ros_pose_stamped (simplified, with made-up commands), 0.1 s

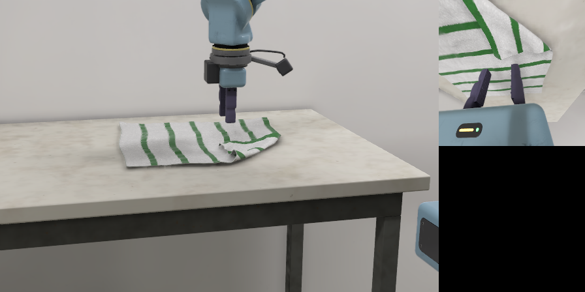R 532 377 917, 3 0 -100, -100 5 -3, 38. Camera -650 718 1188, 93 -25 -26, -26 -97 1
pose: {position: {x: 0.5320, y: 0.3770, z: 0.9168}, orientation: {x: -0.688, y: 0.725, z: -0.013, w: 0.011}}
gripper: {position: 0.0380}

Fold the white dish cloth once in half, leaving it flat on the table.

pose: {position: {x: 0.5437, y: 0.3720, z: 0.9048}, orientation: {x: -0.688, y: 0.726, z: -0.013, w: 0.012}}
